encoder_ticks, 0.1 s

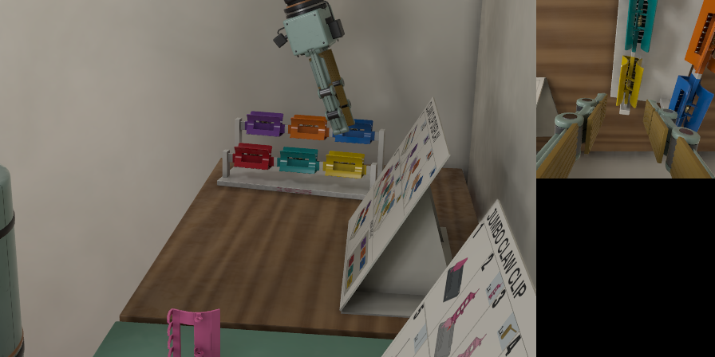R joints 33 49 88 -30 38 90, 749 -588 951, -5 -34 -94, 99 -17 1, 52. Torso joints 160. Camera -1140 -656 1386, 95 11 -29, 12 -99 1
2421,2604,3050,1704,2483,3075,52,160

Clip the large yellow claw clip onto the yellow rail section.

2420,2566,3068,1719,2505,3058,52,160
